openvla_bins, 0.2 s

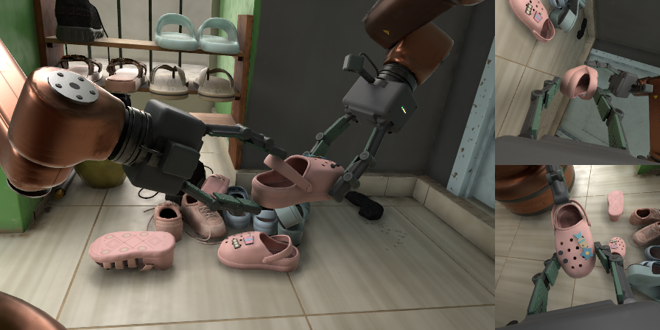R 121 21 586, -61 79 -4, -49 -34 80, 72. L 17 19 521, 77 26 58, 41 -90 -13, 75. Camera 462, 9 -93 -37

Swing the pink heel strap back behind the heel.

128 128 128 128 128 128 107 127 129 128 131 129 126 121
